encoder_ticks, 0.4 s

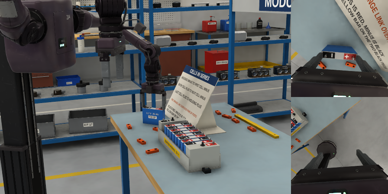R joints 152 55 -148 101 -83 30 121, 454 -379 417, 0 0 -100, 0 -100 0, 110. L joints 78 81 -110 92 -57 -3 -5, 373 481 97, 0 0 -100, 96 -27 0, 110. Torso joints 917. Base. Camera 808 -1437 638, -23 94 -24, 97 23 -3
3782,2668,367,3197,1104,2391,3425,110,2930,2969,792,3099,1395,2009,1995,110,917,0,0,2048

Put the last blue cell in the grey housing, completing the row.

3782,2669,367,3197,1103,2391,3425,110,2931,2969,792,3098,1393,2010,1994,73,917,0,0,2048
